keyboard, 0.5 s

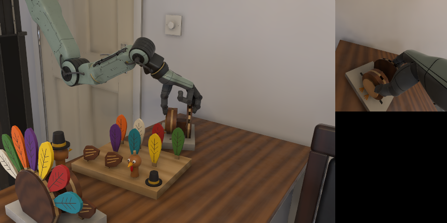R 59 357 1099, 11 99 5, 94 -12 31, 86, tips 41 9 149, 28 121 150, 8 106 150, -13 51 67. Camera 477, 1 32 95, 100 -4 0

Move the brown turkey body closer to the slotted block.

> d1 r1 w4 z4 thumb 13 -30 2 index -1 20 -3 middle 0 17 2
